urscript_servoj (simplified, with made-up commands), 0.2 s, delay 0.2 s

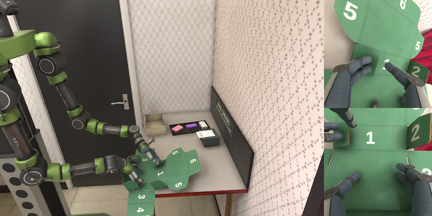R joints -21 -6 88 40 -44 69, 532 -31 882, 65 0 -76, 9 -99 7, 83, tips 0 -51 145, 12 49 147, -12 49 147. L joints -5 6 74 77 -53 54, 622 48 922, 62 -32 -72, 1 -91 42, 29, tips 0 24 146, 12 -23 147, -12 -21 146. Torso joints 776. Base. Camera 693 -974 1797, -2 89 -45, 100 -2 -6
right: servoj([-0.3635, -0.0987, 1.5291, 0.6923, -0.7624, 1.2104])
right: rq_move(87)
right: set_thumb([0.000, -0.051, 0.145])
right: set_index([0.012, 0.049, 0.147])
right: set_middle([-0.012, 0.049, 0.147])
left: servoj([-0.0912, 0.0990, 1.2967, 1.3437, -0.9312, 0.9429])
left: rq_move(196)
left: set_thumb([0.000, 0.024, 0.146])
left: set_index([0.012, -0.023, 0.147])
left: set_middle([-0.012, -0.021, 0.146])
set_torso([0.776])
set_base([0.000, 0.000, 0.0000])

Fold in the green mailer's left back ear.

right: servoj([-0.3747, -0.0891, 1.5018, 0.6467, -0.7556, 1.2375])
right: set_thumb([0.000, -0.051, 0.146])
left: servoj([-0.1029, 0.1425, 1.1782, 1.4365, -0.9254, 0.8383])
left: set_index([0.012, -0.023, 0.146])
